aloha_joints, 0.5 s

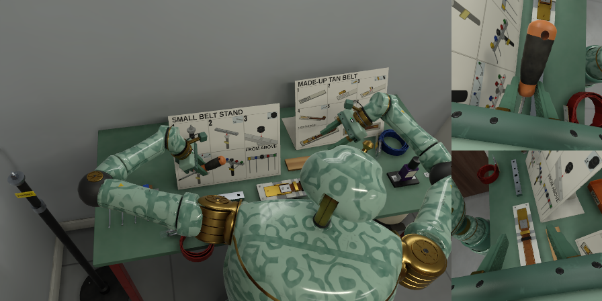R joints 91 30 -81 73 -82 95 -100, 511 -59 255, -27 65 -71, 92 39 0, 65. L joints 53 95 -62 120 -86 66 -75, 358 354 157, 16 -49 -86, -96 -30 -1, 26. Torso joints 377. Base. Camera -340 147 1188, 61 11 -79, 21 -98 3
[0.917, 1.651, -1.075, 2.094, -1.509, 1.154, -1.308, 0.24, 1.582, 0.516, -1.413, 1.279, -1.433, 1.660, -1.753, 0.59, 0.377, 0.000, 0.000, 0.000]

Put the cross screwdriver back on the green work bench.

[0.916, 1.746, -1.106, 1.771, -1.557, 1.430, -1.822, 0.00, 1.581, 0.515, -1.414, 1.278, -1.434, 1.660, -1.755, 0.59, 0.378, 0.000, 0.000, 0.000]
